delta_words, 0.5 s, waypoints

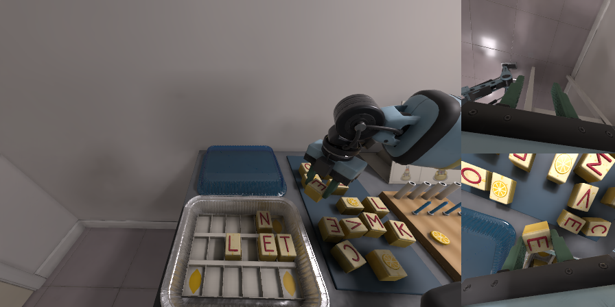R 241 335 275, 1 100 1, 53 0 -85, 43. L -415 295 59, 0 100 1, 1 -1 100, 50. Base. Head -10 38. Camera 454, 0 62 78, 100 0 0

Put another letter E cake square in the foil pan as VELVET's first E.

R left 89 near 37 ccw 43 close 1 L right 0 B500500500
